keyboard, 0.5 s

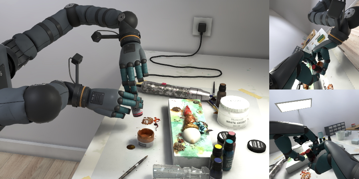R 8 460 846, 78 47 41, 59 -35 -72, 20, tips 16 26 125, 22 60 125, 7 62 126, -10 43 56, -22 41 51. L 0 427 861, 21 94 -25, 8 24 97, 31, tips 15 -24 124, 24 -70 125, 6 -70 125, -10 -40 66, -21 -39 60. Camera 548, 1 44 90, 100 -1 0

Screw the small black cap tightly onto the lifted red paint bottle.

R> x15 L> a1 s1 k8 q35 j10 middle -1 1 0
